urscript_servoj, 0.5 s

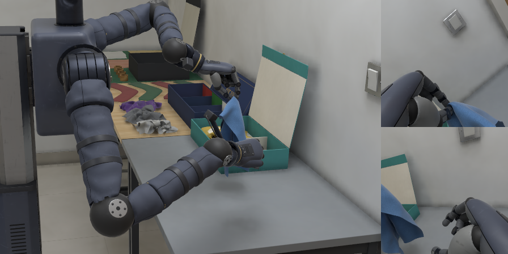R joints 2 41 -12 120 63 -38 35, 497 -143 985, 15 80 -59, 97 -2 23, 25, tips 15 19 124, 15 75 125, 6 44 74, -10 40 66, -21 39 60. L joints 104 30 -105 128 33 -81 100, 520 33 1107, 41 -5 -91, -90 13 -41, 0, tips 16 -41 123, 17 -56 124, 6 -45 63, -10 -43 56, -22 -42 51. Torso joints 742. Base. Camera -38 -1567 1556, 25 92 -31, 97 -25 2
servoj([0.0331, 0.7212, -0.2125, 2.0866, 1.0954, -0.6558, 0.6136]) # right
rq_move(189) # right
set_thumb([0.015, 0.019, 0.124]) # right
set_index([0.015, 0.075, 0.125]) # right
set_middle([0.006, 0.044, 0.074]) # right
set_ring([-0.010, 0.040, 0.066]) # right
set_little([-0.021, 0.039, 0.060]) # right
servoj([1.8237, 0.5272, -1.8247, 2.2296, 0.5828, -1.4208, 1.7451]) # left
rq_move(255) # left
set_thumb([0.016, -0.041, 0.123]) # left
set_index([0.017, -0.056, 0.124]) # left
set_middle([0.006, -0.045, 0.063]) # left
set_ring([-0.010, -0.043, 0.056]) # left
set_little([-0.022, -0.042, 0.051]) # left
set_torso([0.742])
set_base([0.000, 0.000, 0.0000])

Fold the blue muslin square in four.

servoj([0.0325, 0.6874, -0.2301, 2.0543, 1.1367, -0.6461, 0.6305]) # right
rq_move(188) # right
set_ring([-0.010, 0.040, 0.065]) # right
servoj([1.8661, 0.6640, -1.8334, 2.2406, 0.6050, -1.1267, 1.5529]) # left
set_thumb([0.016, -0.050, 0.119]) # left
set_index([0.018, -0.046, 0.121]) # left
set_ring([-0.010, -0.044, 0.055]) # left
set_little([-0.022, -0.042, 0.052]) # left
set_base([0.000, 0.000, -0.0001])
